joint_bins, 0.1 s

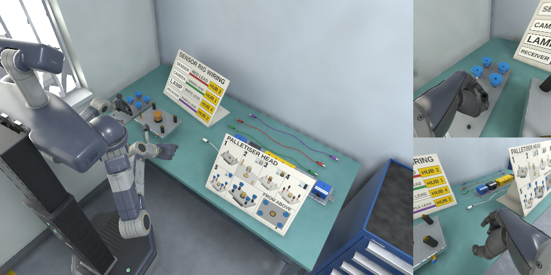R joints -54 -38 27 131 -27 -67 117, 380 -220 114, 56 33 -76, 48 -88 -3, 32, tips 15 14 124, 16 79 125, 6 43 74, -10 40 66, -21 39 60. L joints -20 4 17 95 -9 -50 59, 543 169 40, 37 -42 -83, -74 -67 0, 6, tips 15 -31 124, 16 -60 125, 6 -44 71, -10 -40 63, -21 -39 57. Torso joints 661. Base. Camera -296 -754 1176, 59 29 -76, 48 -88 4

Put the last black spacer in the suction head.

128 128 128 128 128 128 128 84 128 128 128 128 128 128 128 128 128 128 128 128 128 128 128 128 130 128 131 128 123 127 0 128 128 128 128 128 128 128 128 128 128 128 128 128 128 128 128 128 128 128
